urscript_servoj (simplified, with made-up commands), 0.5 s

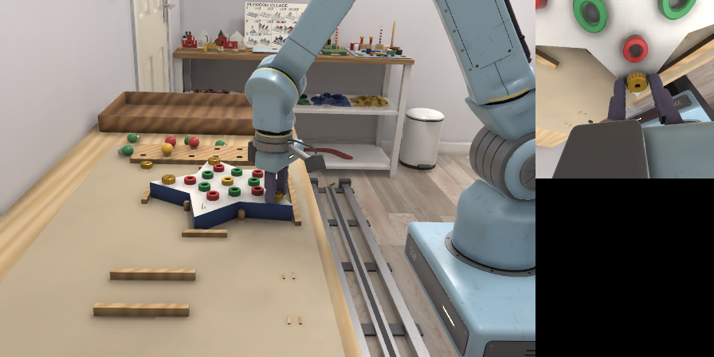R joints -7 25 -17 125 5 37 2, 455 -52 823, 0 0 -100, -53 -85 0, 31. Torso joints 409. Base. Camera 497 737 1181, -4 -92 -38, -100 3 3
servoj([-0.1143, 0.4406, -0.3028, 2.1856, 0.0809, 0.6378, 0.0271])
rq_move(147)
set_torso([0.409])
set_base([0.000, 0.000, 0.0000])

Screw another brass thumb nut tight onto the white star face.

servoj([0.1549, 0.3961, 0.0219, 2.2393, -0.1736, 0.5880, -0.8553])
